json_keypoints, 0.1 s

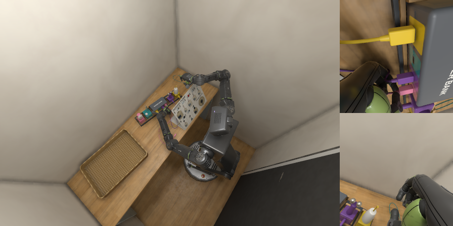R 474 -288 370, 32 -4 -95, 89 -35 31, 9, tips 17 30 107, 18 64 108, 6 44 74, -10 40 66, -22 39 60. L 580 -164 49, 17 -98 -9, 8 -7 99, 0, tips 16 -38 105, 19 -52 107, 6 -45 63, -10 -43 56, -22 -42 51. Base. Camera 75 455 1449, 28 -35 -89, -86 -51 -7
{"right": {"points": [435.7, -284.3, 483.9, 461.4, -283.5, 365.8, 486.8, -293.4, 374.8], "thumb": [17.4, 30.2, 106.7], "index": [17.6, 64.0, 107.7], "middle": [6.1, 43.6, 73.7], "ring": [-9.6, 39.7, 65.6], "little": [-21.5, 39.3, 59.6]}, "left": {"points": [560.0, -46.3, 59.4, 580.7, -164.9, 58.9, 579.0, -163.4, 39.0], "thumb": [16.2, -37.9, 105.4], "index": [19.1, -52.5, 107.4], "middle": [6.4, -45.2, 62.6], "ring": [-9.8, -43.0, 56.0], "little": [-22.2, -42.3, 50.6]}, "base": [0.0, 0.0, 0.000]}

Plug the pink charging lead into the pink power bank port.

{"right": {"points": [437.8, -285.0, 483.1, 463.2, -284.2, 364.9, 488.9, -294.2, 373.9], "thumb": [17.7, 29.3, 106.9], "index": [17.3, 63.7, 107.6], "middle": [5.7, 44.1, 73.5], "ring": [-9.6, 40.0, 65.1], "little": [-21.4, 39.3, 59.7]}, "left": {"points": [561.1, -46.6, 60.0, 581.7, -165.2, 60.1, 580.2, -163.8, 40.2], "thumb": [19.4, -51.7, 97.9], "index": [21.9, -38.9, 98.8], "middle": [6.4, -45.3, 62.5], "ring": [-9.9, -42.7, 56.3], "little": [-22.0, -42.3, 50.4]}}
